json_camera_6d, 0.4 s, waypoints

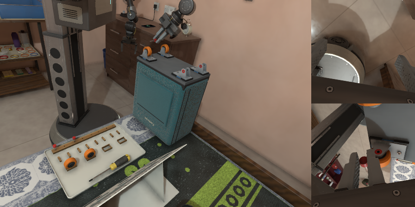R 7 -333 937, -67 55 49, 54 82 -18, 13. L -240 -465 1605, -15 82 55, 98 20 -3, 110. Base. Camera 1217, 15 -82 -55
{"right": {"position": [0.007, -0.333, 0.937], "rotation": [0.504, -0.144, 0.852, 0.541, 0.822, -0.180], "gripper": 0.013}, "left": {"position": [-0.240, -0.465, 1.605], "rotation": [0.129, -0.534, 0.835, 0.980, 0.197, -0.025], "gripper": 0.110}, "base": [0.000, 0.000, 0.000]}

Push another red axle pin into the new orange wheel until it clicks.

{"right": {"position": [0.020, -0.299, 0.980], "rotation": [0.499, 0.010, 0.867, 0.594, 0.724, -0.350], "gripper": 0.000}, "left": {"position": [-0.240, -0.465, 1.604], "rotation": [0.129, -0.534, 0.835, 0.980, 0.198, -0.025], "gripper": 0.110}, "base": [0.000, 0.000, 0.000]}
